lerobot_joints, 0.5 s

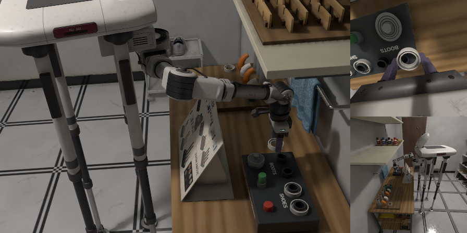R joints 91 104 -106 101 102 -72 18, 615 -348 124, 0 1 -100, 21 98 1, 56. Torso joints 672. Base. Camera 47 -1393 1091, 15 80 -58, 97 -23 -7
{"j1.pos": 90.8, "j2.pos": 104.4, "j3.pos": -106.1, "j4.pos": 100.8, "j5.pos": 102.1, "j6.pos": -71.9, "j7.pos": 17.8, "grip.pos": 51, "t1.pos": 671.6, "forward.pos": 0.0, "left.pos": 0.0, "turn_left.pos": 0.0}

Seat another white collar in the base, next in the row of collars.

{"j1.pos": 89.5, "j2.pos": 100.3, "j3.pos": -107.4, "j4.pos": 83.1, "j5.pos": 102.7, "j6.pos": -74.3, "j7.pos": 2.2, "grip.pos": 43, "t1.pos": 671.9, "forward.pos": 0.0, "left.pos": 0.0, "turn_left.pos": 0.0}
